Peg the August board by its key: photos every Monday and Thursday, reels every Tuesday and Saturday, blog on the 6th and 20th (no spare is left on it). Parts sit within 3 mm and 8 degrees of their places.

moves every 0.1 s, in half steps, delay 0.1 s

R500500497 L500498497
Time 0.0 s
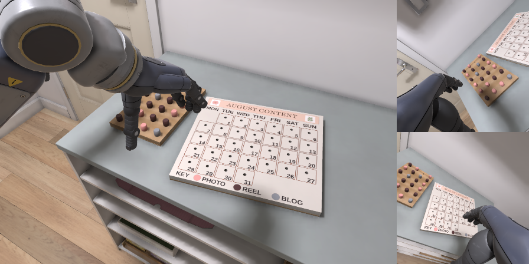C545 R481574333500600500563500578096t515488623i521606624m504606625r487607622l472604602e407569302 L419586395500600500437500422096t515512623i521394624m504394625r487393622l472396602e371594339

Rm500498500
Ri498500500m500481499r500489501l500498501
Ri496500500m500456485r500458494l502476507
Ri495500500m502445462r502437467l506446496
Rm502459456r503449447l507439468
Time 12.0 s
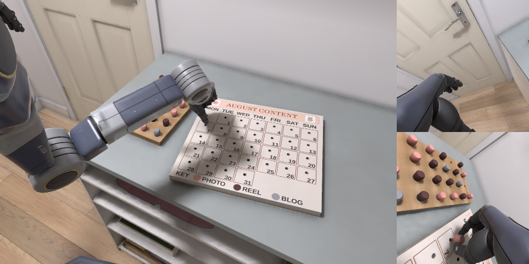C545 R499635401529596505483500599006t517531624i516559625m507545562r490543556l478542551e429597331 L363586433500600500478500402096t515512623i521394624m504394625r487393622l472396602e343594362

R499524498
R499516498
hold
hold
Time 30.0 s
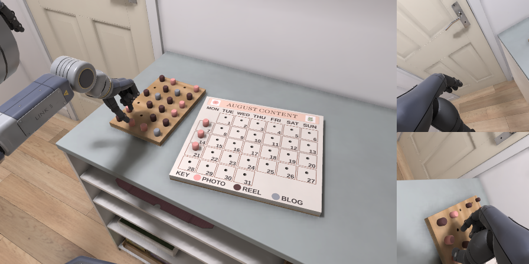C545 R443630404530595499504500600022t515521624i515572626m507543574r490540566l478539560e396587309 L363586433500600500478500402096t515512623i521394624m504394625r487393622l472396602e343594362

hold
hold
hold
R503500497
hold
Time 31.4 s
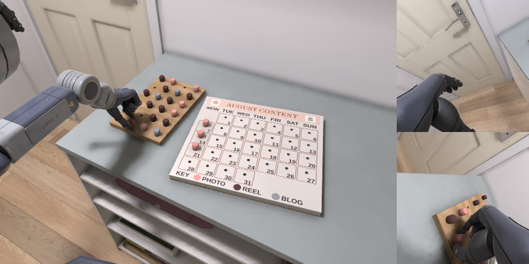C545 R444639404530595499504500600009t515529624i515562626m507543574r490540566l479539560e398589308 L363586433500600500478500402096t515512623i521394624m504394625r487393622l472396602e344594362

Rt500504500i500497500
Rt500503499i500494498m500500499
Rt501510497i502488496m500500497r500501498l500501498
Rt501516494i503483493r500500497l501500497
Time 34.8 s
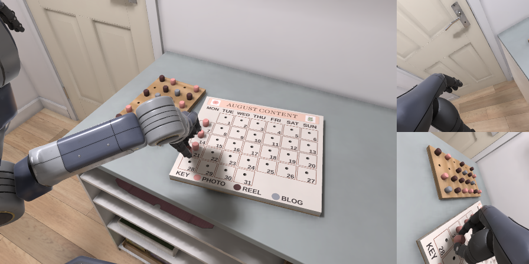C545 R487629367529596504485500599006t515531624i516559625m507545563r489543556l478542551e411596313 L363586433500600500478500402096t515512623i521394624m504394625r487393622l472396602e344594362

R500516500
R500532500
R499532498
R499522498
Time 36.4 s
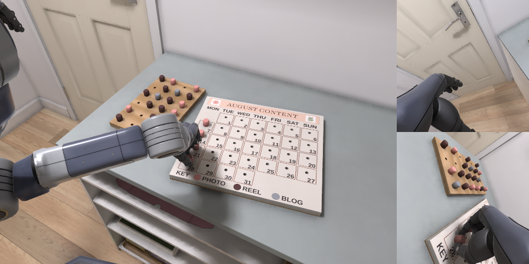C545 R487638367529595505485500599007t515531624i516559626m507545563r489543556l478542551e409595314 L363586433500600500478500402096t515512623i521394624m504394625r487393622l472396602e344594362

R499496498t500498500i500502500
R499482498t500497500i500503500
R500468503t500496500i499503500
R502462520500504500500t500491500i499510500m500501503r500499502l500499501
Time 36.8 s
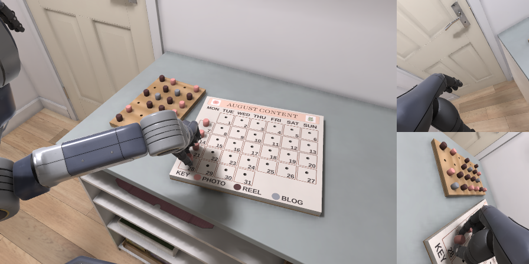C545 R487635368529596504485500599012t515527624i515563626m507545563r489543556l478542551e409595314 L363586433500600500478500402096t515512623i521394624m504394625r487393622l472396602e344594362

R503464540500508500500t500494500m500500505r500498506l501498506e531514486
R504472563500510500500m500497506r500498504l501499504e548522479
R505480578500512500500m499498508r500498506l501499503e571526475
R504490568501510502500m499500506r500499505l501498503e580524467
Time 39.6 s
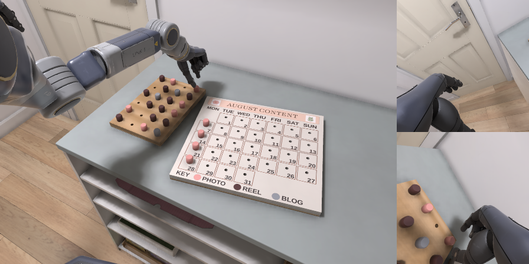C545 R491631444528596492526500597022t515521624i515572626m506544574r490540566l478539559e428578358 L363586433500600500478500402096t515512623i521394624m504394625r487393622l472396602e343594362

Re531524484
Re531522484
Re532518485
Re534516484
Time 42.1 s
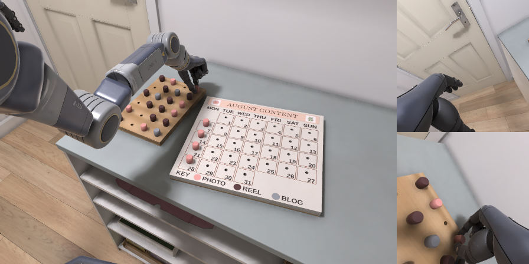C545 R491639444528596492526500597006t515531624i516559625m506544571r490540563l479539557e444588349 L363586433500600500478500402096t515512623i521394624m504394625r487393622l472396602e343594362

R499480498m500500497l501501498
R499470498m500500497r500500497l500500498
R502462496
R511460488m500500497r500501497l500500498
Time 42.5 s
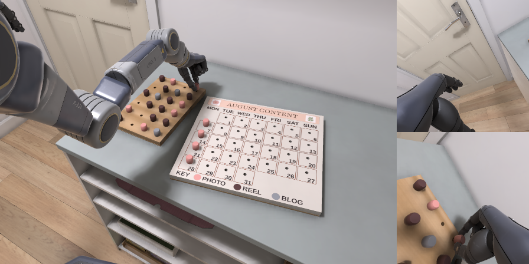C545 R491634443528596492526500597006t515531624i516559625m506544568r490540560l479539554e444588349 L363586433500600500478500402096t515512623i521394624m504394625r487393622l472396602e343594362

R524462476500498500500
R542470457500494500500
R559480443500492500500m500500497r500501498l500501499
R570490434500492500500
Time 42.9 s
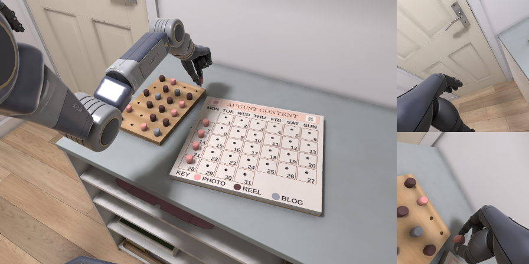C545 R498627437528596493523500597006t515531624i516559625m507544565r490541558l479540552e446590345 L363586433500600500478500402096t515512623i521394624m504394625r487393622l472396602e343594362

R576496428500492500500
R576500426500490500500m500501499r500501499l500501499
R576500426500490500500
R576502426500490500500
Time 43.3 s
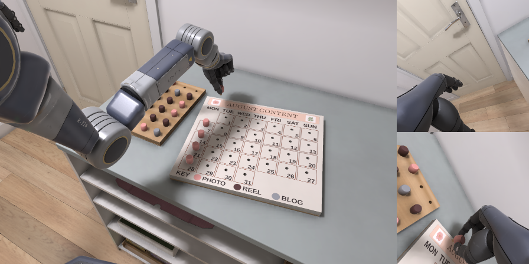C545 R514626422529596496516500599006t515531624i516559625m507545563r490542556l478541551e451593339 L363586433500600500478500402096t515512623i521394624m504394625r487393622l472396602e343594362

R574506430500492500500
R568508435499492498500
R559508443499492498500
R544506456500494500500
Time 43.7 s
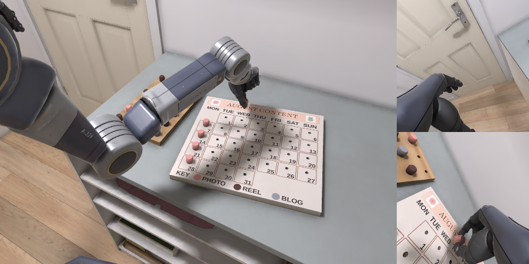C545 R530628407529596497510500599006t515531624i516559625m507545563r490542556l478541551e457593336 L363586433500600500478500402096t515512623i521394624m504394625r487393622l472396602e343594362

R530504468500496500500
R515502481
hold
R499498498
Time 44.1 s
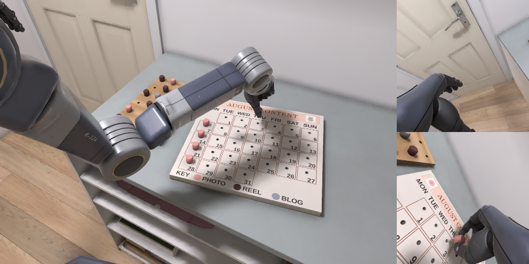C545 R536629402529596498507500600006t515531624i516559625m507545563r490542556l478541551e459593335 L363586433500600500478500402096t515512623i521394624m504394625r487393622l472396602e343594362

hold
hold
hold
R500516500
R501532502
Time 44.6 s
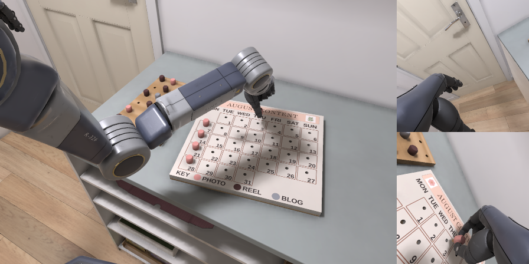C545 R536630402529596498507500600006t515531624i516559625m507545563r490542556l478541551e459593335 L363586433500600500478500402096t515512623i521394624m504394625r487393622l472396602e343594362

R500530500
R500520500
R499522498
R499524498
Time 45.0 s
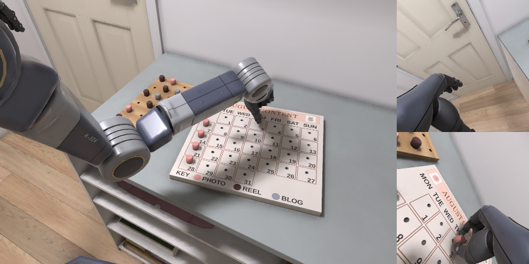C545 R536637402529596498508500600006t515531624i516559625m507545563r490542556l478541551e459594335 L363586433500600500478500402096t515512623i521394624m504394625r487393622l472396602e343594362

R499514498
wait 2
Rt501512497i502487496r500501500
R499500498t501504499i501496499
R499498498t500499500i500501500r500499500
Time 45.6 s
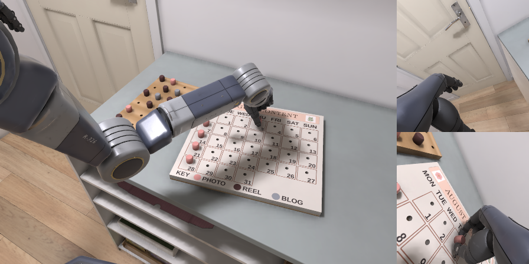C545 R536638402530595498508500600008t515530624i516559626m507545563r490543556l478541551e459594335 L363586433500600500478500402096t515512623i521394624m504394625r487393622l472396602e343594362

R499494498t500498500i500502500r500499500
R499482498t500497500i499503500
R496468501t500496500i499504500
R482460510t500491500i499511500m500498504r500500503l500500503
R467462523500502500500t500494500m500499504r500499503l500499503
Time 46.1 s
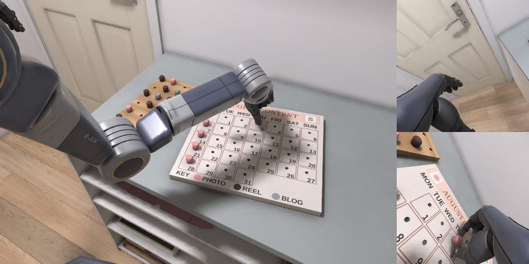C545 R536634403529596498508500600014t515526624i515564626m507545563r490542556l478541551e458594335 L363586433500600500478500402096t515512623i521394624m504394625r487393622l472396602e344594362

R449472536t500497500m500500506r500499507l501498506
R436480548500502500500m500500506l500499503
R427488556500504500500m500500506
R421494561500504500500m500499504r499500502l500500502
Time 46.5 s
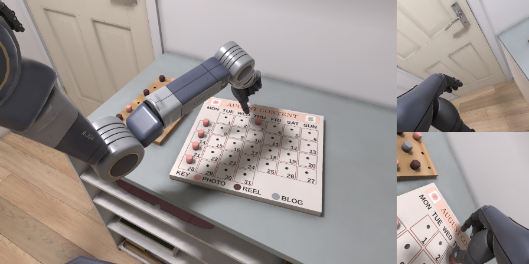C545 R524628412529596497509500600022t515521624i515572626m507544570r491541563l478540556e454594336 L363586433500600500478500402096t515512623i521394624m504394625r487393622l472396602e344594362

R418498564500504500500m499500502r499500502
R419498563m499500502r500500502
R419498563500502500500l501500501e473492524
R419498563500504500500m500500501l501500501e471488528
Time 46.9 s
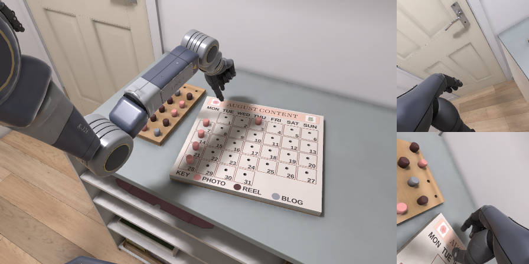C545 R507628426529596496512500599022t515521624i515573626m506544573r490541565l478540558e448593340 L363586433500600500478500402096t515512623i521394624m504394625r487393622l472396602e344594362

R418498564
R419498563503504500500
R420502560
R420504560500504500500
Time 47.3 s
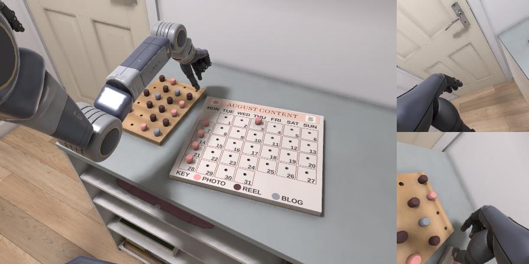C545 R489628440529596496515500599022t515521624i515573626m506544574r490541566l479540559e443590346 L363586433500600500478500402096t515512623i521394624m504394625r487393622l472396602e343594362

R427506556
R439506548500502500500
R452506537
R466504525503502500500
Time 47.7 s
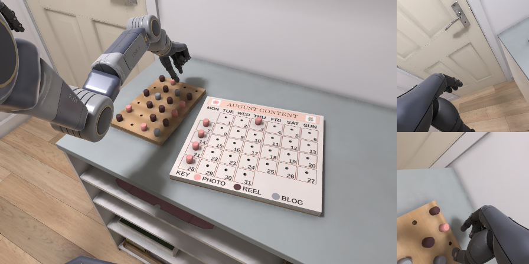C545 R474630452529596495517500599022t515521624i515573626m506544574r490541566l479540559e440584353 L363586433500600500478500402096t515512623i521394624m504394625r487393622l472396602e344594362

R481500512
R494498502500500500500
hold
hold
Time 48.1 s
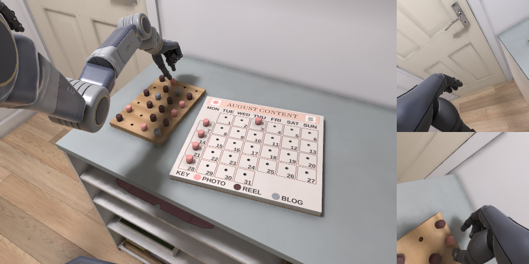C545 R471630455529596495518500598022t515521624i515573626m506544574r490541566l479540559e439583355 L363586433500600500478500402096t515512623i521394624m504394625r487393622l472396602e343594362

hold
hold
R502498496
hold
hold
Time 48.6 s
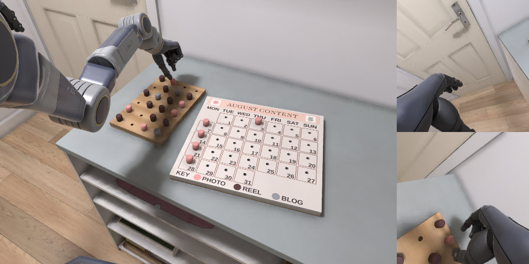C545 R471630455529596495518500598022t515521624i515573626m506544574r490541566l479540559e439583354 L363586433500600500478500402096t515512623i521394624m504394625r487393622l472396602e343594362

hold
R500522497t500504500i500493499
R500542497
R500538497t500504500i500494500
R499522498t500504500i500496500
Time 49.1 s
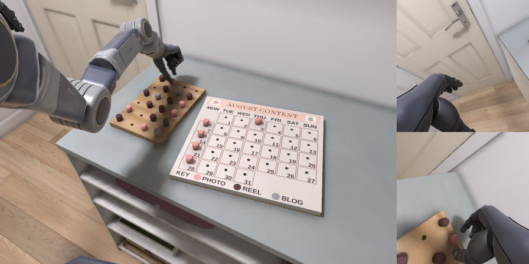C545 R471636454529596495518500598016t515525624i515567625m506543574r490541566l479540559e440584354 L363586433500600500478500402096t515512623i521394624m504394625r487393622l472396602e343594362

R499510498i500496500
Rt500503500i501495500
R500498497t500504500i501495500
Rt500504500i501495500
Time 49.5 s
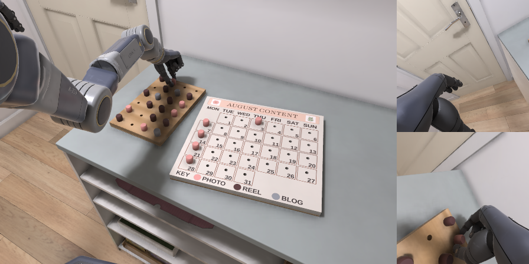C545 R471638455529596495518500598010t515528624i516563625m506544574r490541566l479540559e440584354 L363586433500600500478500402096t515512623i521394624m504394625r487393622l472396602e343594362

Rt500504500i500495500
Rt500503499i500496499
Rt501509497i501490496m500500498r500500498l500500499
Rt502516495i503484494m500500497r500500497l500500497
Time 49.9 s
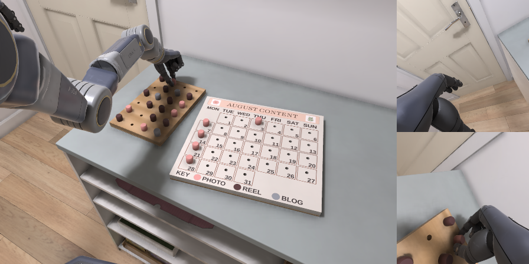C545 R471638455529596495518500598007t515530624i516560626m506544574r490541566l479540559e440584354 L363586433500600500478500402096t515512623i521394624m504394625r487393622l472396602e344594362

R500498497t502517495i503485494m500500497
R500490497t502517495i503484494m500500497r500500497
R500480497m500500497r500500497l501501498
R499470498m500500497l501501498
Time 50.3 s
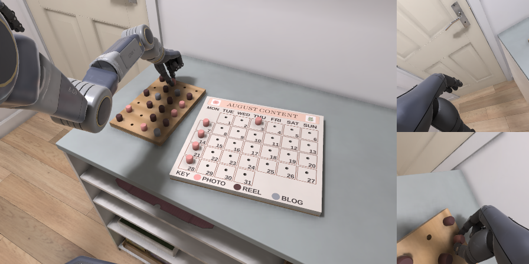C545 R471637454529596495518500598006t515531624i517559625m506544570r490540562l479540556e440584354 L363586433500600500478500402096t515512623i521394624m504394625r487393622l472396602e344594362

R502464496m500500497r500500497l500501498
R511460485
R525462470500498500500m500500497r500501497l500500498
R543470452500496500500
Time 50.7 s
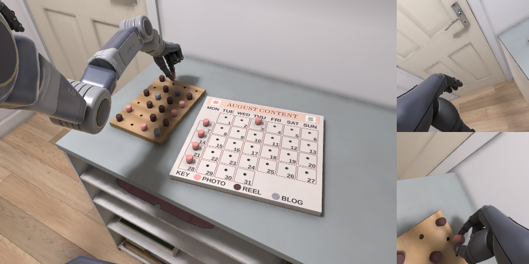C545 R473630453529596495517500598006t515531624i517559625m506544567r490541559l479541554e440585352 L363586433500600500478500402096t515512623i521394624m504394625r487393622l472396602e343594362

R559480437500494500500m500500497l500501498
R570490425500494500500r499501498
R575496421500494500500
R576500420498494501500m500501499r499501499
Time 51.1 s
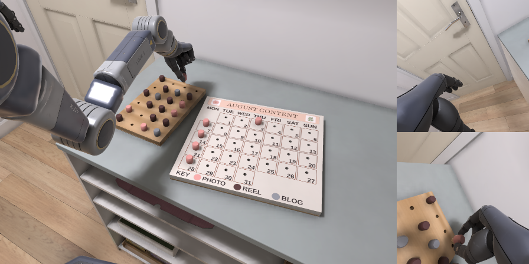C545 R486626439529596497513499599006t515531624i517559625m506544564r490542556l478542551e443592342 L363586433500600500478500402096t515512623i521394624m504394625r487393622l472396602e343594362

R578500419498494501500
R576500417500494500500
R576500417500492500500e512512471
R578500419500492500500
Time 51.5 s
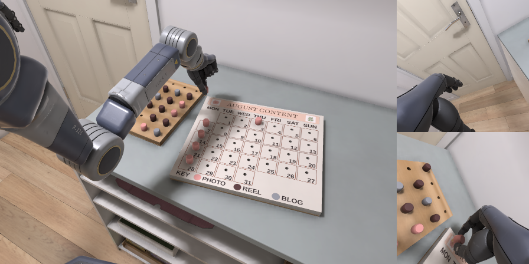C545 R503626421529596498508499600006t515531624i517559625m506545563r490542556l478542551e447596334 L363586433500600500478500402096t515512623i521394624m504394625r487393622l472396602e343594362

R576500420500494500500
R575502418499494498500
R573504420499494498500
R567506428500494500500
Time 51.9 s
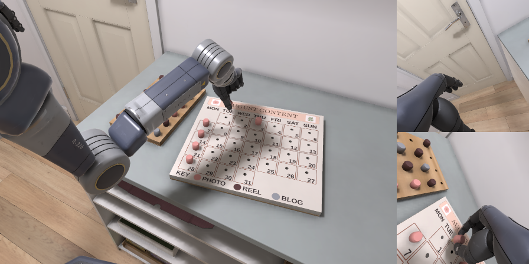C545 R520627404529596500503500600006t515531624i517559625m506545563r490542556l478542551e451597330 L363586433500600500478500402096t515512623i521394624m504394625r487393622l472396602e343594362

R559510437500494500500
R544508450
R532504464499498498500
R515500481
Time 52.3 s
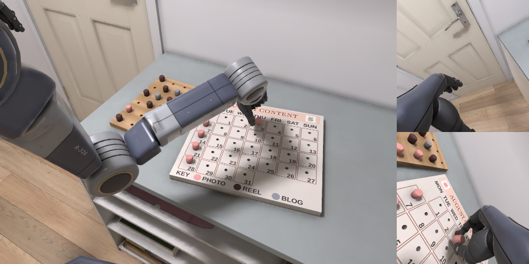C545 R531629392529596501499499600006t515531624i517559625m506545563r490542556l478542551e455597329 L363586433500600500478500402096t515512623i521394624m504394625r487393622l472396602e343594362

R505500493
R499498498500500500500t503517495r500501500
hold
R499500498
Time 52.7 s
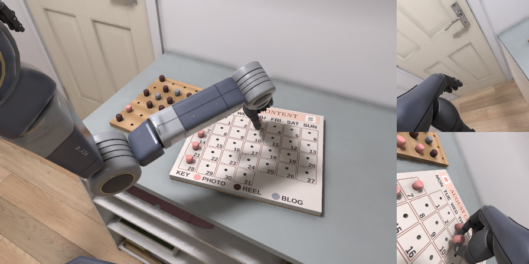C545 R533629390530596501499500600006t515531624i517559625m506545563r490543556l478542551e456597329 L363586433500600500478500402096t515512623i521394624m504394625r487393622l472396602e343594362

R498516501
R500530503
R500528503
R500520500
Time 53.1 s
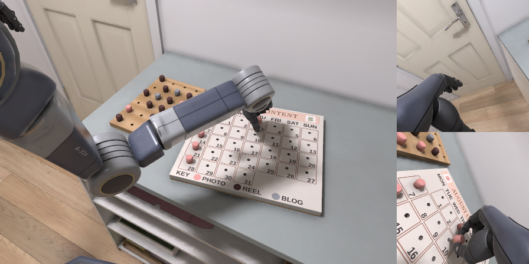C545 R533633391530596500499500600006t516531624i517559625m506545563r490543556l478542551e455597329 L363586433500600500478500402096t515512623i521394624m504394625r487393622l472396602e343594362

R499520498
R497524497
R499516498
R499504498
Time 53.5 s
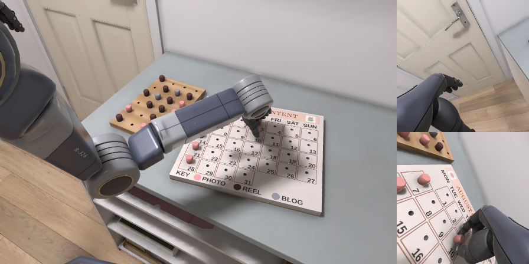C545 R533638391530596501499500600006t516531624i517559625m506545563r490543556l478542551e455597328 L363586433500600500478500402096t515512623i521394624m504394625r487393622l472396602e343594362

hold
hold
Rt502509498i501492498
R499500498t500501500i500500501
R499498498t500499500i500501500
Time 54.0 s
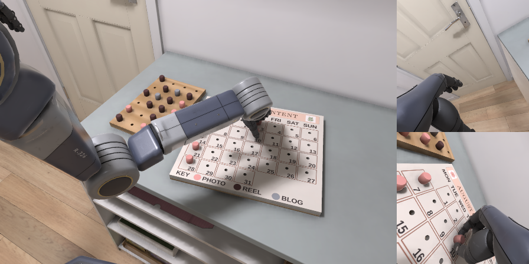C545 R533638391530595501499500600007t516531624i517560625m506545563r490543556l478542551e455597328 L363586433500600500478500402096t515512623i521394624m504394625r487393622l472396602e344594362

R499496498t500497500i500502500
R497482500t500496500i500503499
R494468500t500492500i499509500m500500502r500499502l500499501
R481460509500502500500i499510500m500501504r500500504l500500503
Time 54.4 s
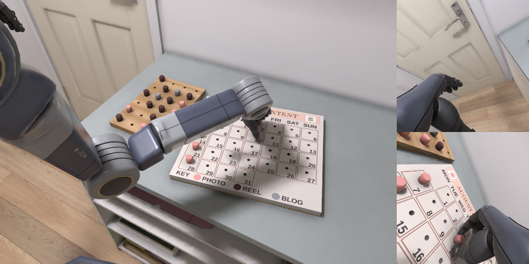C545 R533636391530596500499500600012t515527624i517563625m506545563r490543556l478542551e455597328 L363586433500600500478500402096t515512623i521394624m504394625r487393622l472396602e344594362

R465462520500506500500t500496500m500498508r500499504l500499504
R445470532500510500500m500498508r500497504
R429480541500512500500i499501500m500499506r500497504l501497504
R419490550500512500500m500500503r500499505l501498503
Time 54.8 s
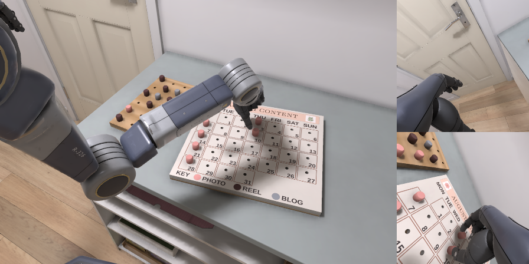C545 R524629396529596499505500600021t515521624i516572626m506543572r490540561l478541555e450598327 L363585433500600500478500402096t515512623i521394624m504394625r487393622l472396602e344594362

R413496552500514500500l501499503
R411498554500516500500m500500501
R411498554501516502500l500500501
R410500555501514502500l500500501
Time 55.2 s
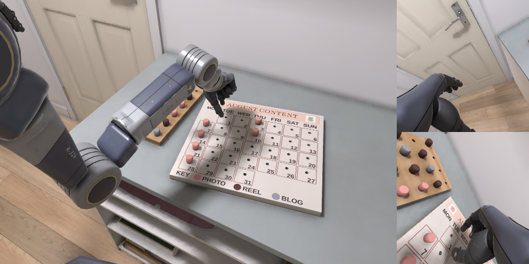C545 R505628408529596495515500599021t515521624i515572626m506543573r490540566l479539559e444600325 L363586433500600500478500402096t515512623i521394624m504394625r487393622l472396602e344594362

R411504554500514500500e476496515
R420506549500514500500
R432508541501512502500
R447506531501510502500
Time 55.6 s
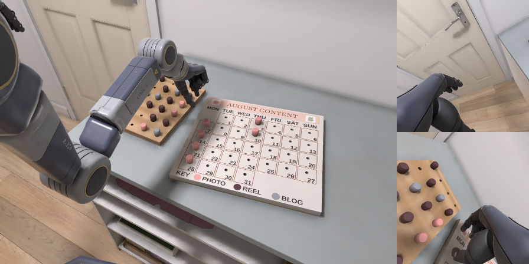C545 R487629419529596493525500597021t515521624i515572626m506543574r490540566l478539560e440599328 L363586433500600500478500402096t515512623i521394624m504394625r487393622l472396602e344594362

R460504522500506500500
R480502510
hold
hold
